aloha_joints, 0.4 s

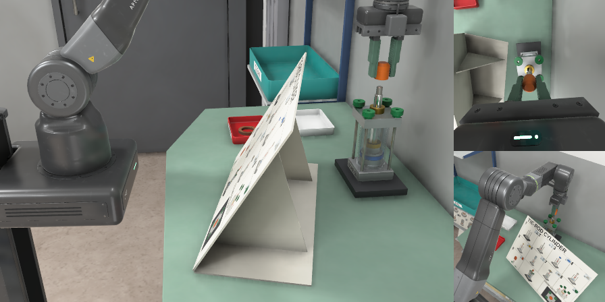R joints -4 47 50 0 83 89, 694 -24 247, 0 1 -100, 100 7 0, 26. Torso joints 502. Base. Camera 373 -956 531, 1 90 -44, 100 -2 -2
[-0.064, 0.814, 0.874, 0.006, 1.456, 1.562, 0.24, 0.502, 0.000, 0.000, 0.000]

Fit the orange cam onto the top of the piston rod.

[-0.060, 0.819, 0.872, 0.004, 1.451, 1.558, 0.01, 0.502, 0.000, 0.000, 0.000]
